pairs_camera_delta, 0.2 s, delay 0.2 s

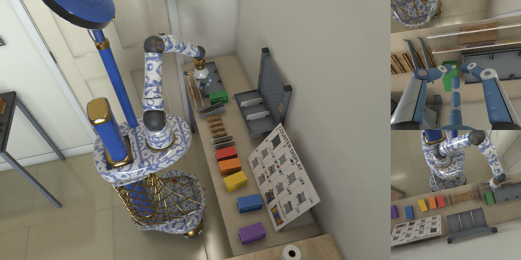R 45 -275 1835, 11 60 79, 42 -75 51, 20, tips 0 -18 146, 16 9 147, -16 9 146. Base. Camera 2217, -8 -61 -79

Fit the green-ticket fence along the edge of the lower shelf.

position x=-67 y=-20 z=+62 rotation rx=-0.8 ry=-4.4 rz=-3.8 grip=-1 thumb thumb_x=+0 thumb_y=+1 thumb_z=+0 index index_x=+0 index_y=+0 index_z=+0 middle middle_x=+1 middle_y=+0 middle_z=+0 | base forward=+0 left=+0 turn_left=+0.0
